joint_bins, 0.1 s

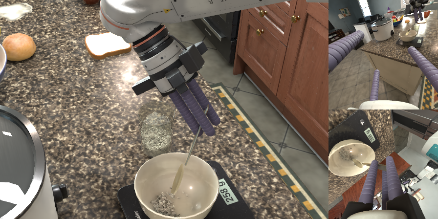R joints 125 23 -21 51 75 -140 92, 602 -442 178, -38 52 -76, -90 -40 17, 24. L joints 101 61 74 127 -1 12 87, 609 32 229, 57 -81 -12, -82 -57 0, 116. Torso joints 733. Camera 902 76 735, -29 -69 -66, -92 38 1

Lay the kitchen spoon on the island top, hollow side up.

128 128 128 128 128 128 128 0 128 128 128 128 128 128 128 255 128
